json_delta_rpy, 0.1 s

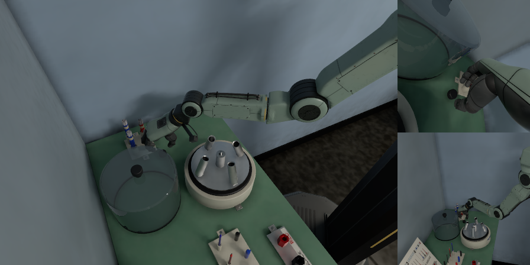R 764 62 871, 11 -18 -98, 91 40 3, 48, tips 19 23 149, 31 89 150, 8 90 150, -13 49 80. Base. Camera 448 626 1669, 18 -63 -76, -97 -26 -2

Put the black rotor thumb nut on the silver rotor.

{"arm": {"position": {"x": 0.0, "y": 0.0, "z": -8.1}, "grip": 0.38, "thumb": {"thumb_x": -0.1, "thumb_y": 4.2, "thumb_z": 0.0}, "index": {"index_x": 0.2, "index_y": -2.9, "index_z": 0.0}, "middle": {"middle_x": 0.1, "middle_y": -3.7, "middle_z": 0.1}}}
